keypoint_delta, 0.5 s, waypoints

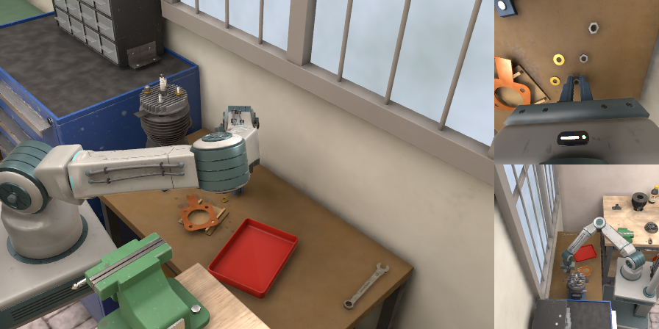R -11 925 1080, -1 100 1, 78 1 63, 12. Base. Camera 943, 1 61 79, 100 -2 0

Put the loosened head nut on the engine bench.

R500508500509501507491501493 B500500500
